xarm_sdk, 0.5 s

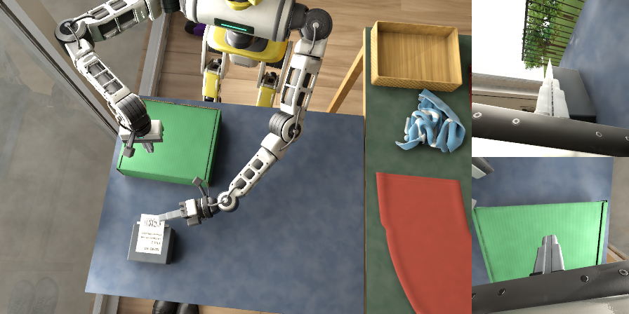R 483 -159 172, 16 5 -99, 30 -95 -1, 0. L 664 -71 85, 47 -87 -16, -7 14 -99, 0. Base. Camera 748 191 1220, -28 -8 -96, -27 96 0
right.set_servo_cartesian([483.1, -159.0, 172.5, -179.7, -9.7, 17.3])
right.set_gripper_position(0)
left.set_servo_cartesian([663.6, -71.4, 85.5, -99.0, 0.1, -151.8])
left.set_gripper_position(1)
base.move(0.0, 0.0, 0.0)

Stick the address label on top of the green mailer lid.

right.set_servo_cartesian([482.9, -158.9, 172.5, -179.7, -9.7, 17.3])
left.set_servo_cartesian([662.1, -71.4, 97.0, -99.0, 0.2, -151.9])
base.move(-0.1, 0.0, 0.0)
